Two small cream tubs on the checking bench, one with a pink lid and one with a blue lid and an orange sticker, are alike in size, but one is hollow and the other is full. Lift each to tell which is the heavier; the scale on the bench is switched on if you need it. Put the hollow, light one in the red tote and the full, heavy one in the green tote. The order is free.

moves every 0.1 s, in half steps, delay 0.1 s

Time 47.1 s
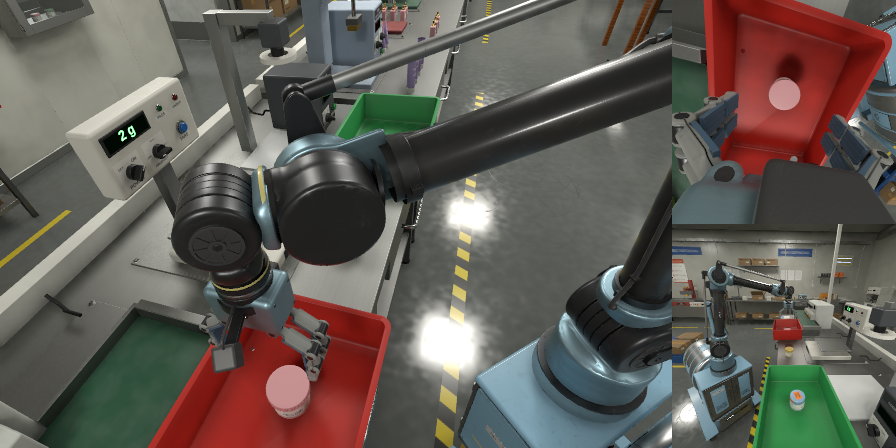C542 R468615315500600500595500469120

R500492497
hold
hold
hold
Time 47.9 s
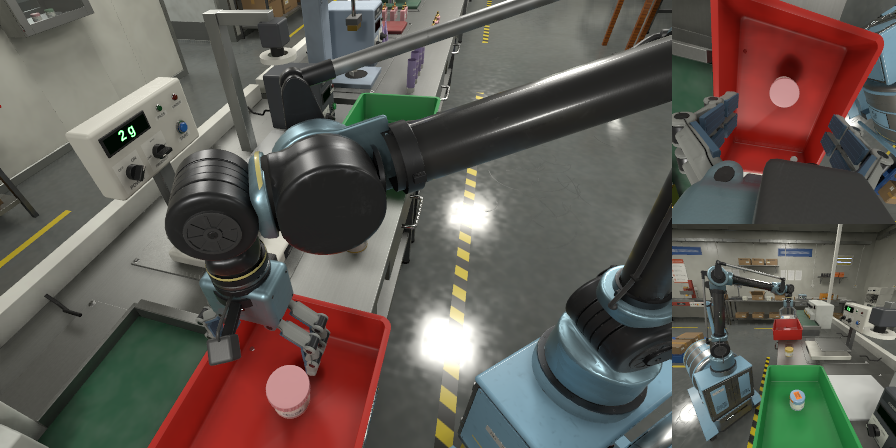C542 R468613315500600500595500469120

hold
hold
hold
hold
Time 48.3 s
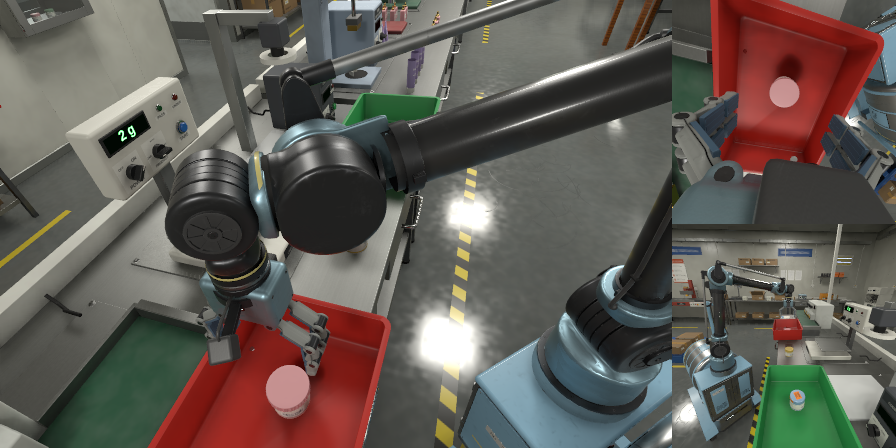C542 R468613315500600500595500469120

done
